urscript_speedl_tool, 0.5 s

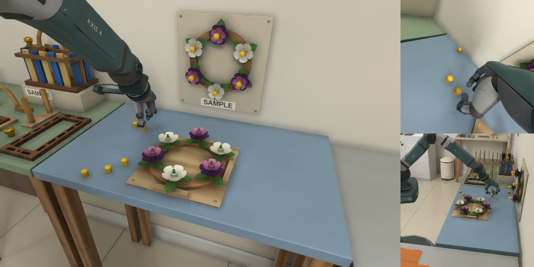R -159 381 673, 0 100 0, 21 0 98, 9, tips 18 30 106, 18 64 108, 7 43 74. Base. Camera 407, 1 52 85, 100 -2 0

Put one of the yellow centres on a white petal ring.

speedl(in_tool([0.008, 0.002, 0.007, 0.01, -0.01, -0.01]), a=5)
rq_move(230)
set_thumb([0.000, 0.000, 0.000])
set_index([0.000, 0.000, 0.000])
set_middle([0.000, 0.000, 0.000])
set_base([0.000, 0.000, 0.000])
